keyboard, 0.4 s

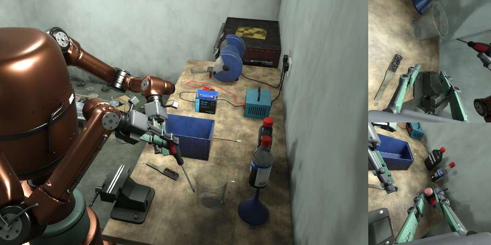R -38 664 816, 74 62 27, 67 -69 -27, 28. L -74 790 928, 17 62 -76, -36 -68 -64, 60. Camera 951, 1 58 81, 100 -2 0

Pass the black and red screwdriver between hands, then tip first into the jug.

R> d37 r24 w9 i7 e5 j3 x28 L> a38 f31 w34 i4 q2 l14
